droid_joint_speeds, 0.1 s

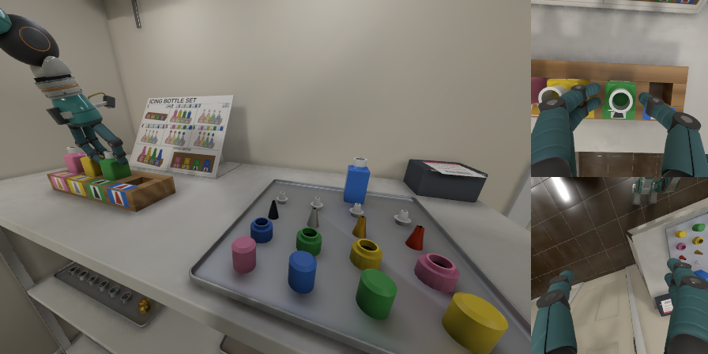R joints -16 141 45 87 -44 96 117, 398 -316 367, 0 0 -100, 0 100 0, 126, tips 0 -75 146, 12 74 147, -12 74 147. L joints 70 132 -92 108 -68 43 -87, 276 635 100, 29 9 -95, 31 -95 1, 53, tips 0 36 145, 12 -34 147, -12 -34 147. Torso joints 474. Base. Head 39 20. Camera 180 59 207, 73 59 -34, 63 -78 0

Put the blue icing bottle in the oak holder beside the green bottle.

[-0.01, 0.01, 0.00, -0.01, 0.00, 0.00, 0.00, 0.00, 0.000, 0.000, 0.000, 0.000, 0.000, 0.000, 0.000, 0.000, 0.000, 0.02, 0.15, 0.52, 0.07, 0.05, 0.50, 0.17, 0.57, 0.000, 0.000, 0.000, 0.000, 0.000, 0.000, 0.000, 0.000, 0.000, 0.000, 0.000, 0.000, 0.00, 0.00, 0.00]
